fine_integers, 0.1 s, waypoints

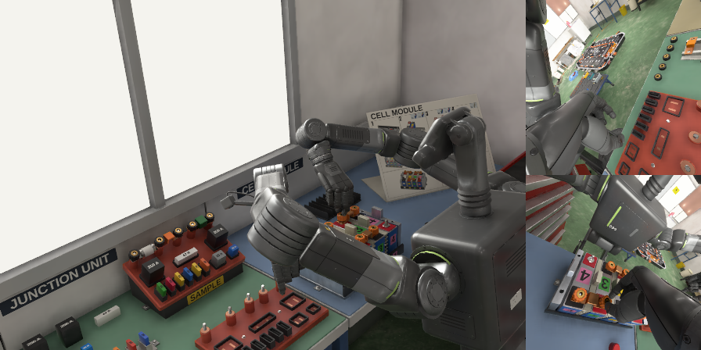R 444 -25 994, 0 0 -100, -97 23 0, 1, tips 15 35 124, 16 58 126, 7 44 74, -10 40 66, -22 39 60. L 328 331 1004, 0 0 -100, 83 -56 0, 20, tips 15 -22 124, 15 -71 126, 7 -43 74, -10 -40 66, -22 -39 59. Base. Camera -412 1020 1724, 68 -61 -41, -69 -72 -8
44352,-2455,99357,19419,-24647,-41,77,1516,3529,12436,1572,5821,12575,661,4392,7360,-964,4003,6621,-2161,3869,5957,32839,33135,100440,27782,14651,-45,2012,1518,-2232,12445,1532,-7142,12569,657,-4346,7382,-1006,-4043,6636,-2157,-3869,5944,0,0,0

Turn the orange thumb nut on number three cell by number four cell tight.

44283,-2472,98514,12111,-29002,69,0,1521,3532,12494,1548,5837,12577,659,4394,7374,-975,4010,6558,-2124,3919,5886,32856,33165,100426,27831,14693,-58,2022,1531,-2238,12446,1529,-7182,12576,646,-4326,7297,-1008,-4046,6645,-2105,-3877,5884,-40,13,0
